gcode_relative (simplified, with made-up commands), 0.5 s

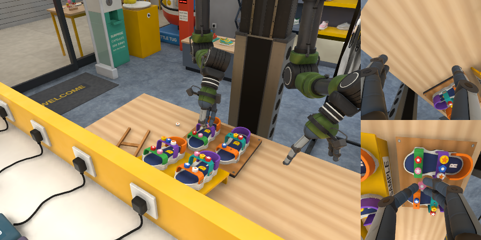R 422 26 118, 1 -1 -100, -99 -15 -1, 8, tips 0 -13 145, 12 12 146, -12 12 147. L 414 388 136, 0 0 -100, 71 -71 0, 126, tips 0 75 146, 12 -74 146, -12 -74 146. Base. Camera 1102 438 691, -64 -51 -57, -60 80 -3

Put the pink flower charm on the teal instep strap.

T1 G91 G1 X-34.3 Y60.6 Z-16.2 A-0.1 B0.3 C9.7 S0.0
T2 G91 G1 X-0.1 Y0.3 Z-0.1
